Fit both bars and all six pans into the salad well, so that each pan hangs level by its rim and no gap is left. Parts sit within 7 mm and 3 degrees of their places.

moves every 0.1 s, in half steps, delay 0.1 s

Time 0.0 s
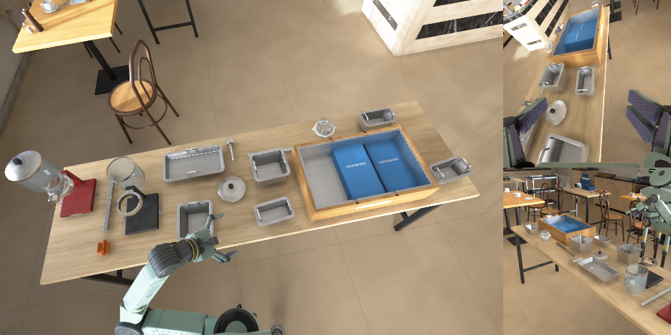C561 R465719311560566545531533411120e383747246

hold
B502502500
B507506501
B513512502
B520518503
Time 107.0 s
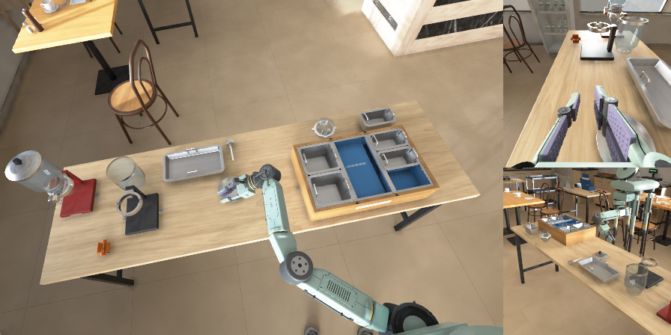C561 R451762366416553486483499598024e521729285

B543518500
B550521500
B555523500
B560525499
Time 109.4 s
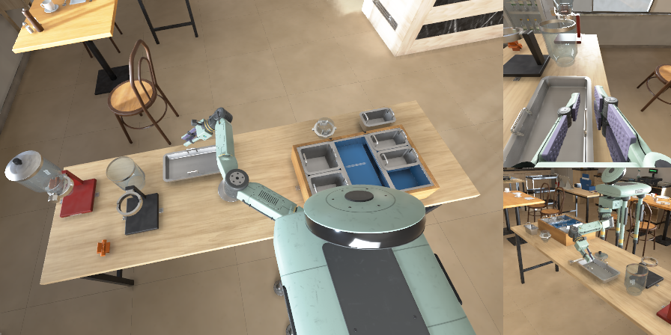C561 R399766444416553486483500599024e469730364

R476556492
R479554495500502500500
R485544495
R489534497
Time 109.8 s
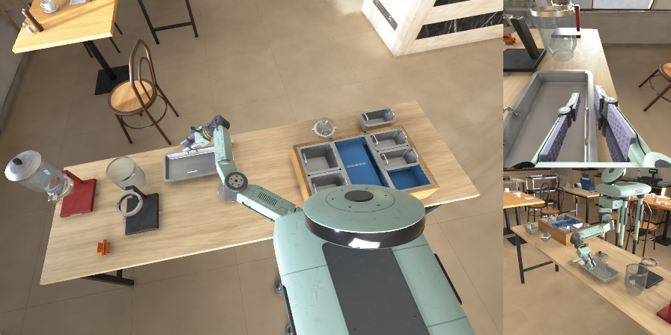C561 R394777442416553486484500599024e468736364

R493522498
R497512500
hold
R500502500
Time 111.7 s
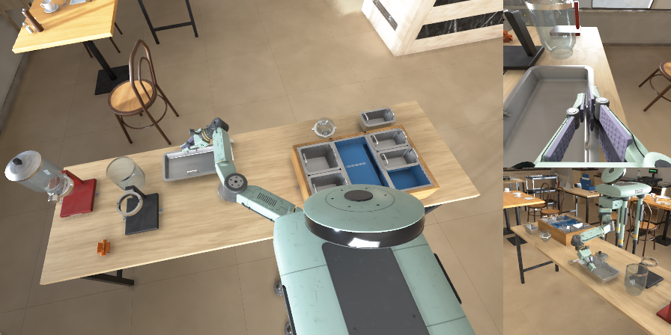C561 R393779442416553487484499599005e467738363

R501466499
R500480500497500500500
R500492500
hold
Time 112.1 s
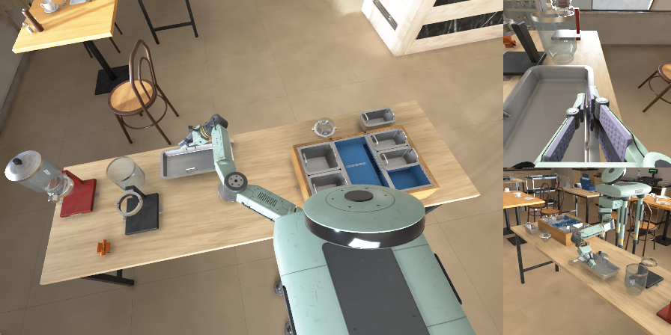C561 R393773442416553486484499599005e467735363

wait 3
R501498499
hold
hold
R501488499
R501480499
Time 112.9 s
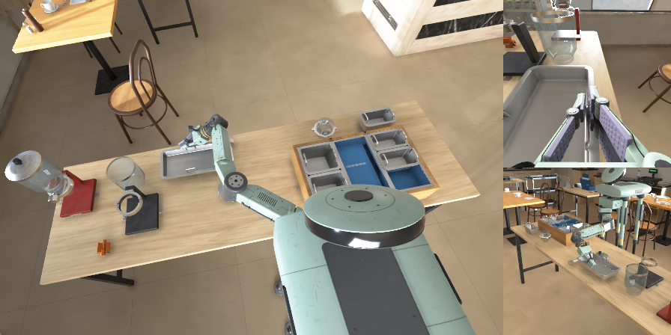C561 R393773442416553486484500599005e467735363

R503468497496502498500
R502460496496506498500
R502452493499512499500
R501450489499520499500
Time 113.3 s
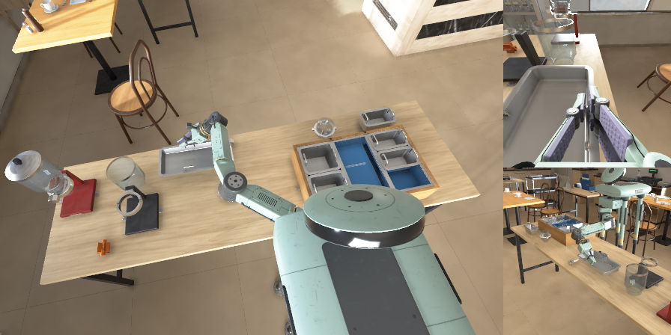C561 R393766442416553489487501599005e467732361

R499456484499526499500
R499464484499530499500
R501470483497534500500
R502470482497536500500
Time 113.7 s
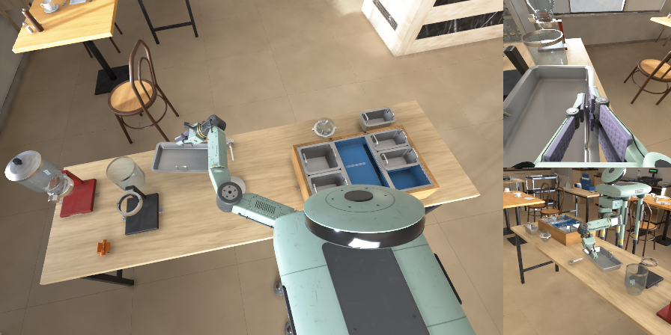C561 R393758439416553507508500600005e463726348

R501472480499534499500
R501470480499536499500
R502472482497536500500
R502472482497536500500
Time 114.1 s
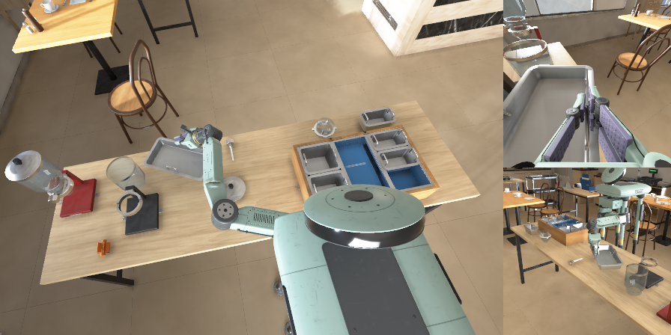C561 R393752434421554529534499594005e460723330

R502474482497536500500
R501474480497536500500
R502474482497536500500e506498441
R502474482499536501500e507498445
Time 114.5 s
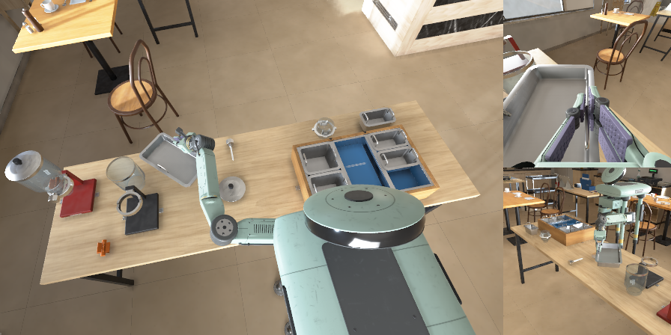C561 R394747431432554549558500581005e460723315

R502474482499534501500e507504451
R502474482497534500500e505510461
R502476482497536500500e504514466
R502476479499536501500e503520470
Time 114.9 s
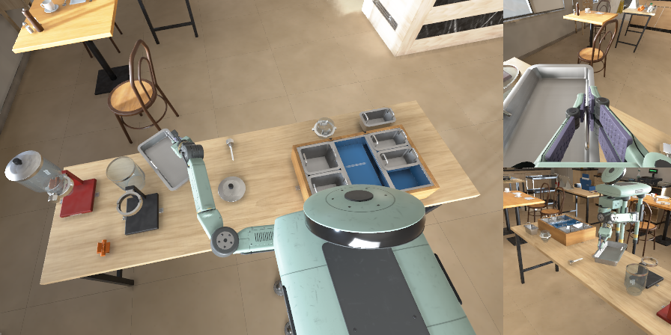C561 R394742427447555565577499563005e461724305

R502474479500536503500e500530479
R501476480497536503500e498532491
R502476482497536503500e497528500
R504476483499534501500e495526510
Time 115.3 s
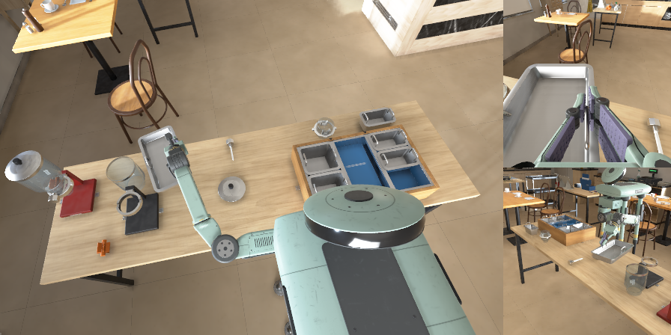C561 R395737422467555577592499540005e460730301

R504480486500528503500e495520513
R502486487500524503500e498514510
R502490490500516503500e498506507
R502490496499510501500e501500504
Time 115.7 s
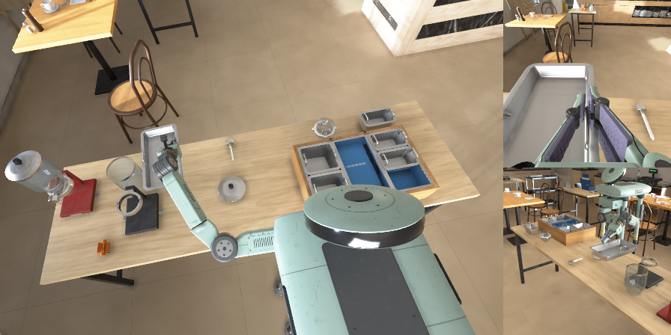C561 R395734419483554582598499521005e459735304

R501494499e503498500
R500498500498502504500e503500497
R499498499e501500499
Re502498496
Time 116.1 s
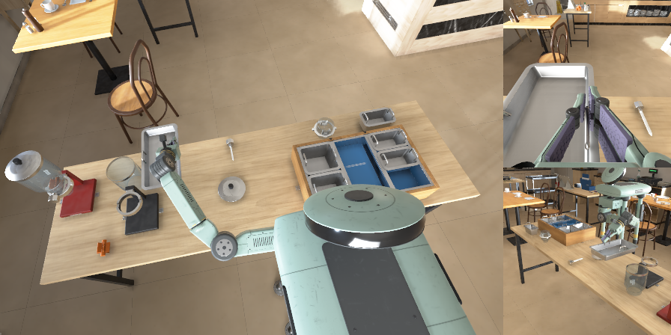C561 R396733419485554583598500518005e459735305

R501496499500500503500
hold
hold
B499499500
B499497500
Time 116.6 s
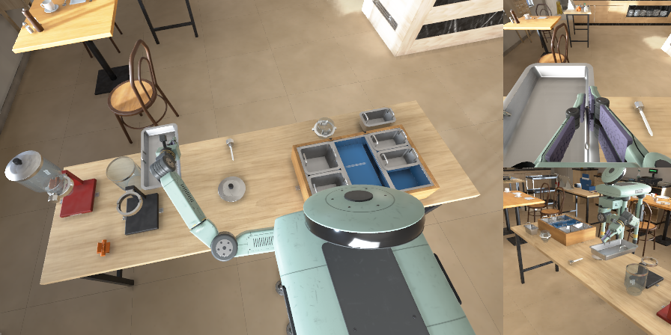C561 R396733419485554583598500518005e459735305

B499495500
B498493500
B498490500
R500496497 B497488500
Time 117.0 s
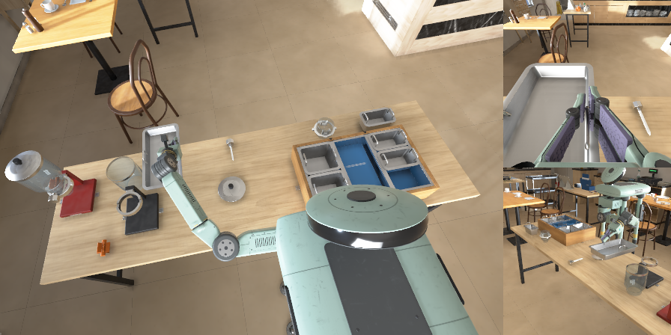C561 R398733419485554583598500518005e461735305

B497486500
B496485500
B496483500
B495481500
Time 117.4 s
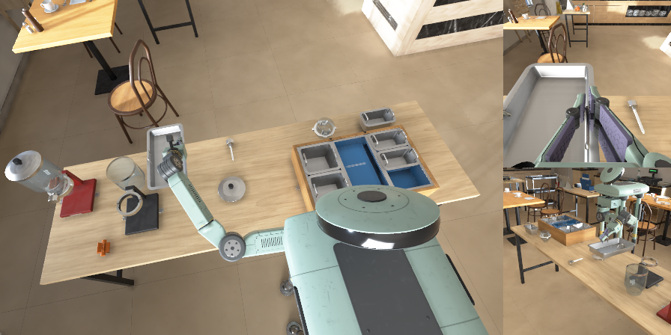C561 R403733419485554583598500518005e467735304

B495478500
B495476500
B495475500
B494474500
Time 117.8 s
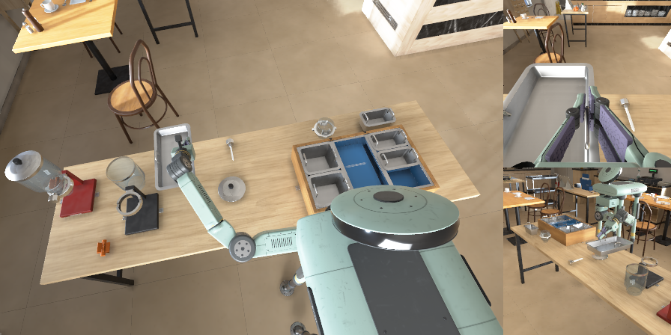C561 R413733418485554583598500518005e476735304

B493472500
B493470500
B493468500
B492467500
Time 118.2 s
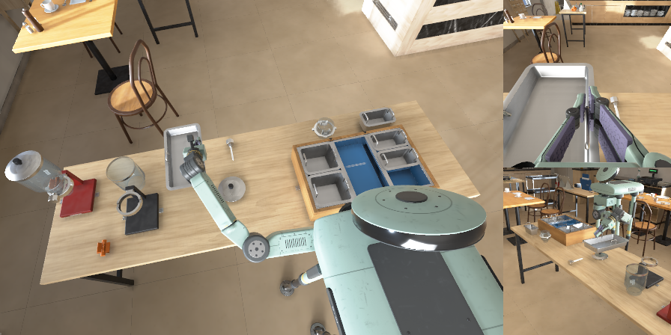C561 R425733417485554583598500518005e489735303

B492466500
B491464500
B491462500
B491461500
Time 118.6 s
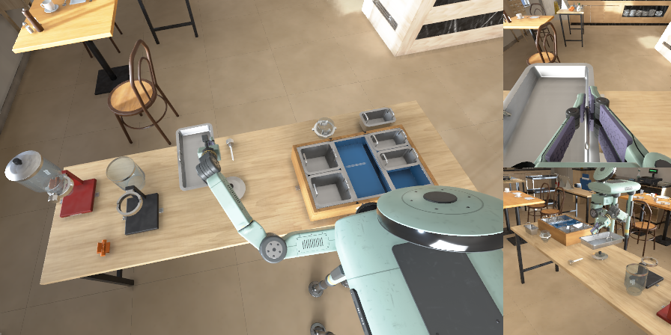C561 R440733417485554583598500518005e504735303

B491460500
B491458500
B490458500
B490458501
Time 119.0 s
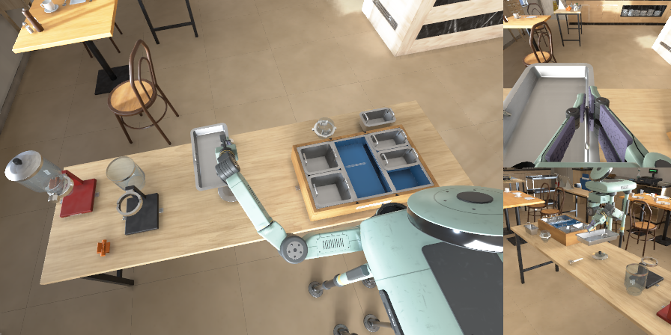C561 R458733416485554583598500518005e522735302

B490457501
B490455500
B490455499
B489455500
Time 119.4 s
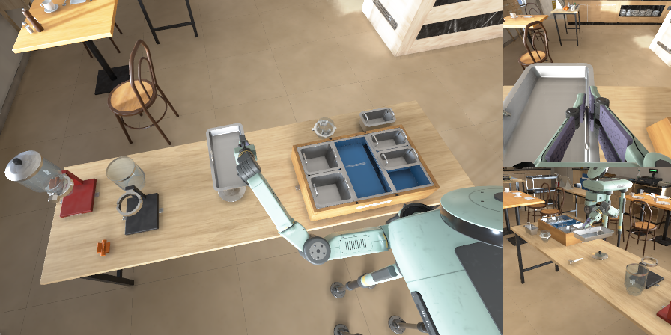C561 R477733415485554583598500518005e541735301

B489454500
B489454500
B489454500
B489453501
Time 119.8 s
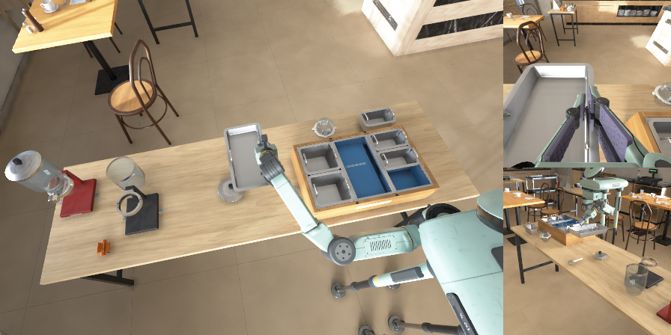C561 R498733414485554583598500518005e561735300

B489452500
B490453500
B489453500
B489453500
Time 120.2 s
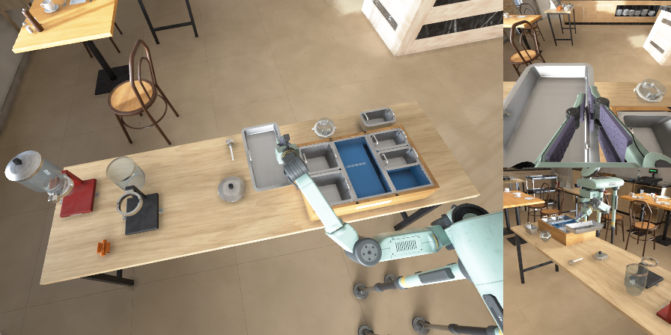C561 R518733413485554583598500518005e582735299

B489455500
B490455500
B490455500
B490455500
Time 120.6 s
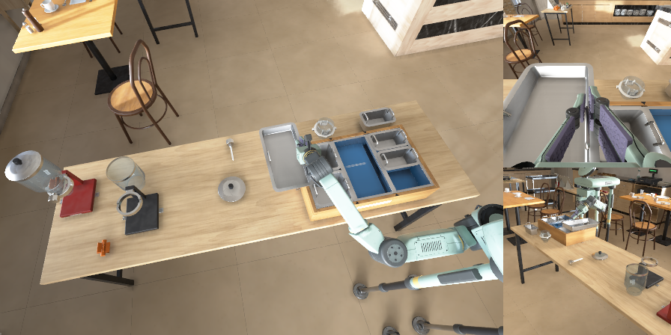C561 R539733412485554583598500518005e603735298

B490456500
B490457500
B490458500
B490459500
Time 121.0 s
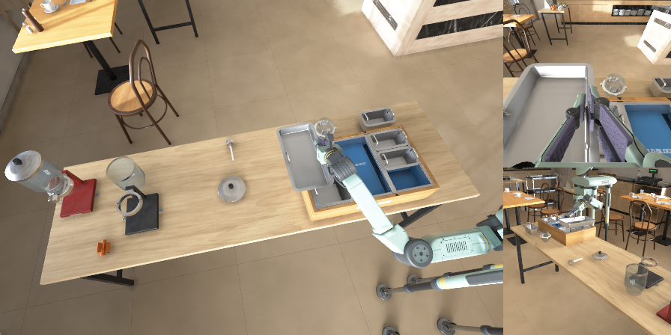C561 R559733411485554583598500518005e622735297

B490460500
B491461500
B491462500
B492464500
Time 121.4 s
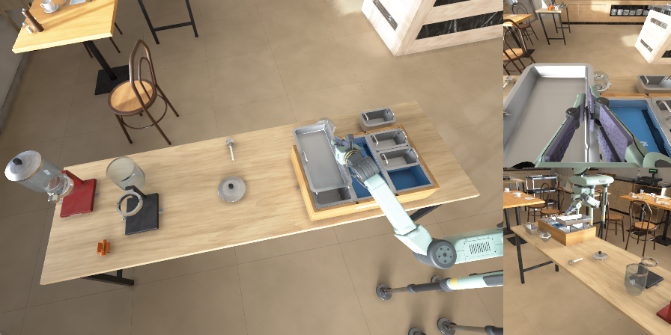C561 R577733410485554583598500518005e640735296

B492464501
B492465501
B492467500
B493469500
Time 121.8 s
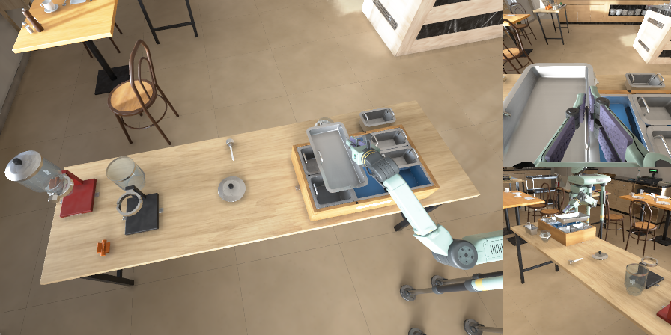C561 R592733410485554583598500518005e656735296

B493471500
B494473500
B494474500
B494476500
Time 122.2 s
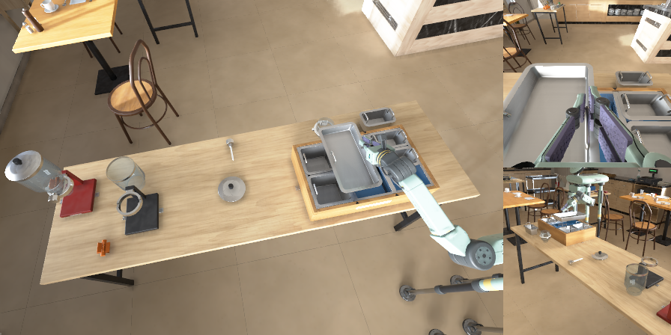C561 R605733409485554583598500518005e669735295

B494477500
B495479500
B496481500
B497484500
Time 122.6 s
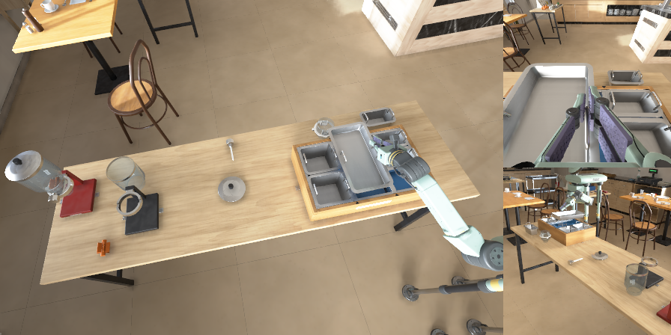C561 R616733408485554583598500518005e679735295

B497486500
B497488500
B497490500
B498491500
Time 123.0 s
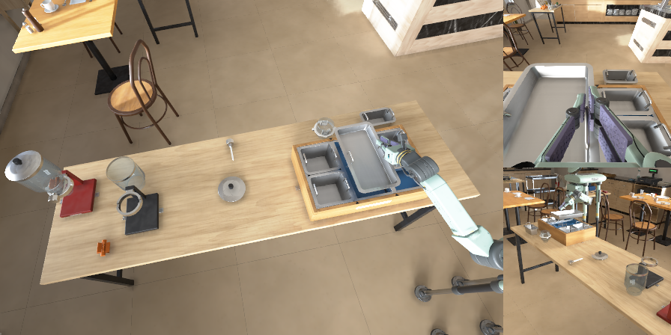C561 R622733408485554583598500518005e686735294

B499493500
B499496500
hold
hold
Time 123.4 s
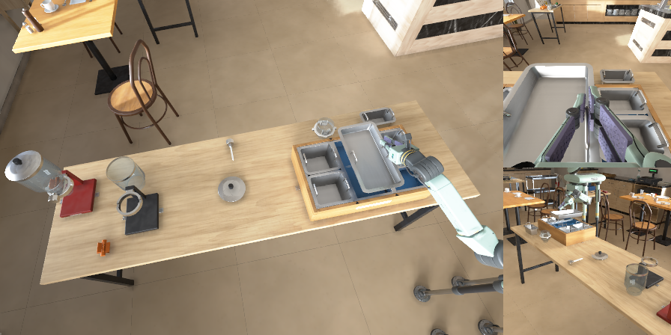C561 R625733408485554583598500518005e689735294

hold
hold
hold
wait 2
R501506501
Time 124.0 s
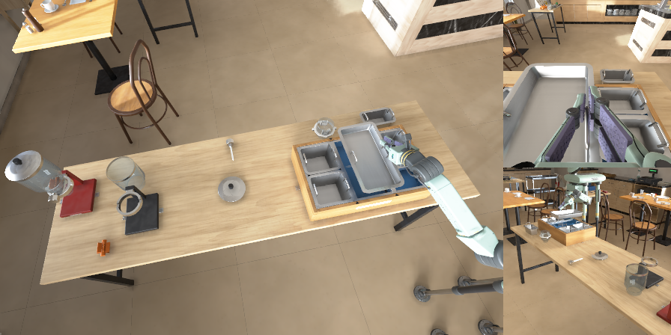C561 R625733408485554583598500518005e689735294

R503516503497500503500
R504534507496500501500
R504548510496502501500
R504564513493502501500
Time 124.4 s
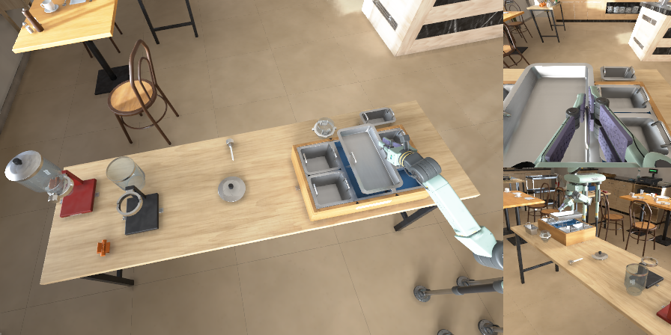C561 R626739409485555582598500518005e689737294

R505570512
R505566509494500503500
R501556504
R501542501
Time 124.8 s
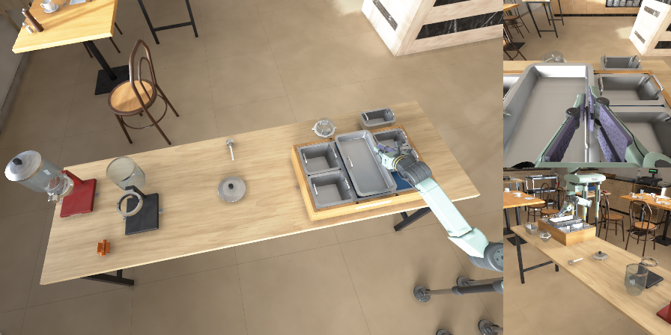C561 R626753412485558580598501517005e688743294

R501526499499502501500
R501514499
R500506500
hold
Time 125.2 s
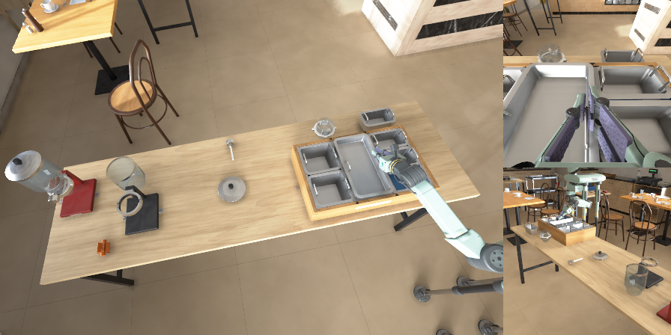C561 R626759412486558580599500516005e688747294

hold
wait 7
R500498500499498501500
R499500499
R500502497497498503500
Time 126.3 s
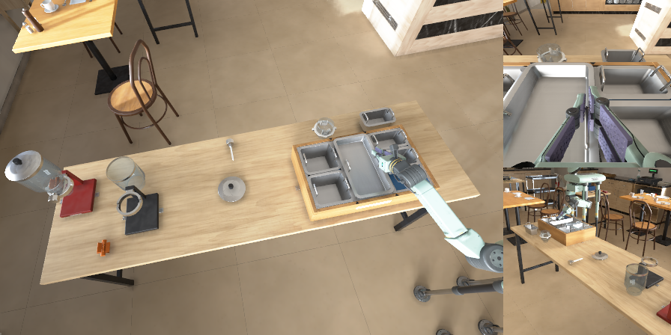C561 R626760412486559580598500517005e688747294

R500504497
R501506499
R500508500
R500506500
